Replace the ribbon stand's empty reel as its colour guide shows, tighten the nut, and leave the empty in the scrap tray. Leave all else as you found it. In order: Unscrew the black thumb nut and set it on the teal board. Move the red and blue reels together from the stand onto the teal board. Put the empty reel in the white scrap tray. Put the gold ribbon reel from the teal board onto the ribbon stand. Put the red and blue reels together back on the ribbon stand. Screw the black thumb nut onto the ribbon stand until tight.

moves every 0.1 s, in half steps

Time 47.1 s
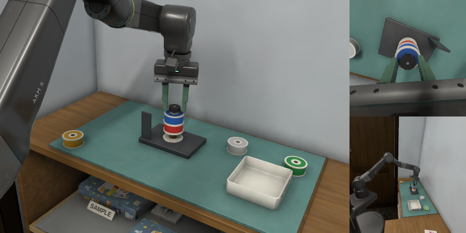C526 R506607474500600500400500509039e461512401

R499498497500610500500
R499498497500610500500
R499496497500610500500
R499498497500610500500
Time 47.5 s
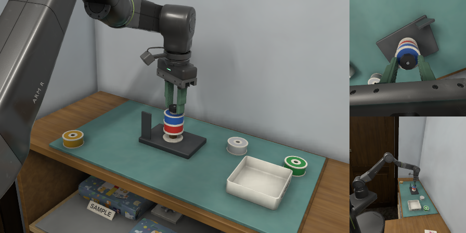C526 R506607474500600500440500580039e461513401

R499498497502610501500
R499498497502610501500
R499498497500608500500
R498498499500608500500
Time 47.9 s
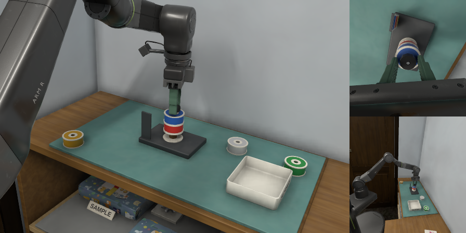C526 R506607474500600500519500598039e461513401

R498498499500610500500
R499496497500610500500
R499498497500610500500
R499498497500610500500
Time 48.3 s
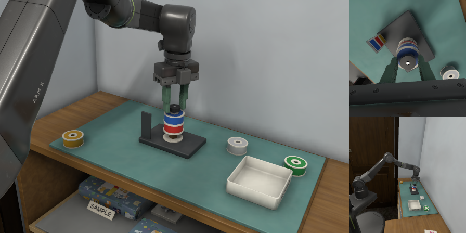C526 R506607474500600500591500543039e461513401

R499498497500584500500
R499498497501540498500
hold
hold
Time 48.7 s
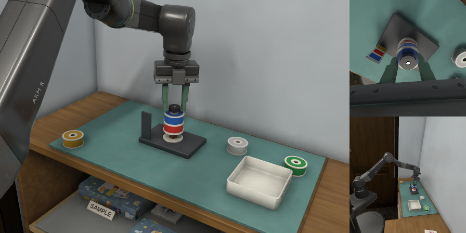C526 R506607474500600500599500516039e461513401

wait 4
R501498498
hold
hold
hold
R499498497500500500461
hold
hold
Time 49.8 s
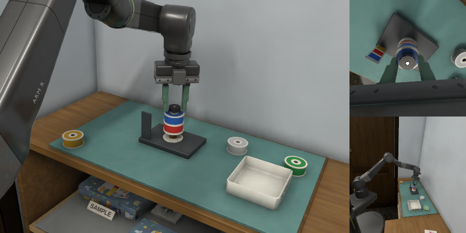C526 R506607474500600500599500516039e461513401

R499498497
hold
hold
R499498497502476501500
R499498497500432500500
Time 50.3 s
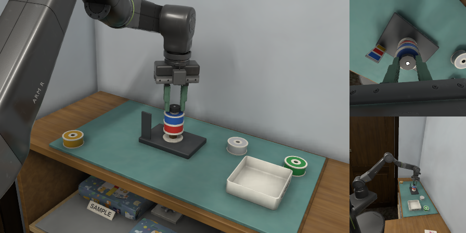C526 R506607474500600500598500518031e461513401

R499498497500400500500
R499498497500392500500
R499498497500390500500
R499498497500390500500
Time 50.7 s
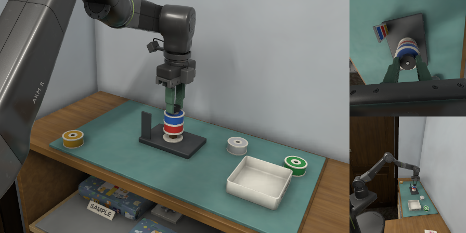C526 R506607474500600500552500585031e461513401

R499498497500390500500
R499498497500390500500
R499498497500390500500
R499498497500390500500
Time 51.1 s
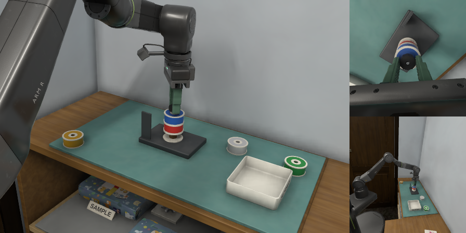C526 R506607474500600500471500596031e461512401

R499498497500390500500
R499498497500390500500
R499498497500392500500
R499498497500392500500
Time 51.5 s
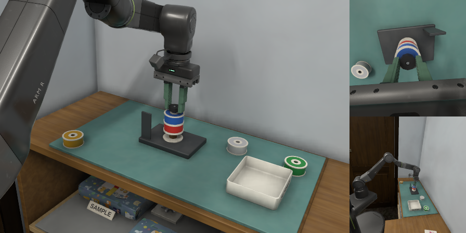C526 R506607474500600500415500552031e461513401

R499498497501390498500
R499498497501390498500
R499498497500390500500
R499498497500390500500
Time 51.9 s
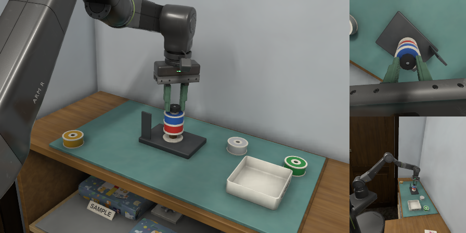C526 R506607474500600500404500472031e461513401

R499498497501390498500
R499498497501390498500
R499498497500390500500
R499498497501390498500
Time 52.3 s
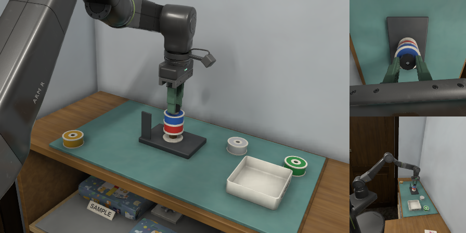C526 R506607474500600500467500406031e461513401

R499498497501390498500
R499498497500390500500
R499498497500390500500
R499498497500390500500
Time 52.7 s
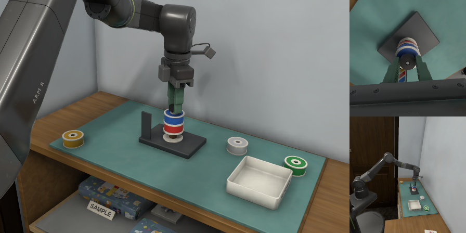C526 R506607474500600500548500412031e461513401

R499498497500416500500
R499498497500460500500
hold
hold
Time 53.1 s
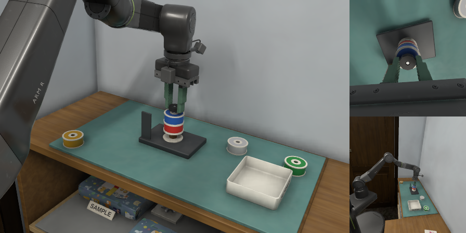C526 R506607474500600500577500437031e461513401

R499498497500500500510
R499498497500500500508
hold
hold
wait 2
